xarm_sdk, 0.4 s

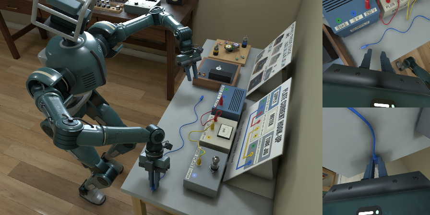R 541 -306 20, 16 -42 -89, 98 -3 19, 11. L 512 229 148, 35 -28 -89, -64 -77 -1, 26. Base. Camera 797 -803 964, -29 66 -69, 92 39 -2
right.set_servo_cartesian([541.2, -305.6, 19.6, 168.1, 24.2, 83.0])
right.set_gripper_position(85)
left.set_servo_cartesian([511.8, 229.1, 148.0, -179.5, -26.6, -39.9])
left.set_gripper_position(199)
base.move(0.0, 0.0, 0.0)

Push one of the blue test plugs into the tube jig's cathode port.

right.set_servo_cartesian([541.3, -305.7, 32.8, 168.7, 22.1, 82.5])
right.set_gripper_position(0)
left.set_servo_cartesian([512.1, 228.9, 147.7, -179.6, -26.6, -39.8])
base.move(0.1, -0.1, 0.0)
